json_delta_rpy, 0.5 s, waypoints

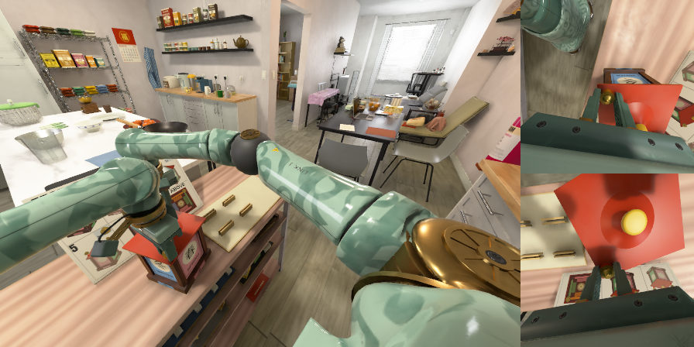R 625 -129 189, 0 0 -100, -30 96 0, 23. L 471 -80 190, 0 0 -100, 96 26 0, 25. Base. Head -45 33. Camera 139 -63 572, 59 -59 -54, -71 -71 0

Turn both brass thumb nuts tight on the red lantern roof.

{"right": {"position": {"x": 1.3, "y": -0.2, "z": 1.2}, "rotation": {"roll": -0.1, "pitch": -0.4, "yaw": -60.5}, "grip": 0.18}, "left": {"position": {"x": -1.6, "y": 0.2, "z": -1.7}, "rotation": {"roll": 0.0, "pitch": 0.0, "yaw": -61.0}, "grip": 0.18}, "base": {"forward": -0.1, "left": 0.0, "turn_left": 0.0}}
